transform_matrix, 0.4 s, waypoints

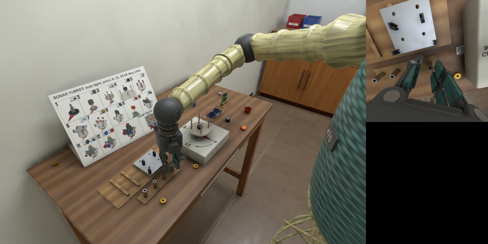R 581 -133 57, 0 0 -100, -73 -69 0, 30. Base. Camera 334 357 648, 30 -75 -59, -93 -37 0
matrix: 0.687 -0.727 -0.001 0.581 -0.727 -0.687 -0.004 -0.133 0.002 0.004 -1.000 0.057; gripper: 0.030
base: 0.000 0.000 0.000

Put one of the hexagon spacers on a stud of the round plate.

matrix: 0.687 -0.727 0.002 0.582 -0.727 -0.687 -0.002 -0.132 0.003 0.000 -1.000 0.040; gripper: 0.028
